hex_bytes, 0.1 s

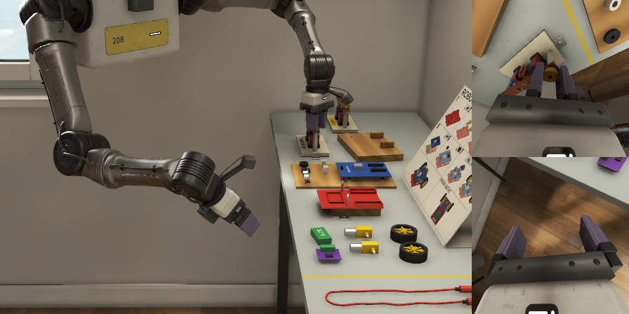R 4 652 1384, 51 74 44, 61 5 -79, 94. L 240 638 2005, 0 100 0, -73 0 -69, 25. Base. Camera 1557, 0 35 94, 100 0 0

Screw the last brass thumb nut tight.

80080080080080080000080080080080080094D9EE800800800
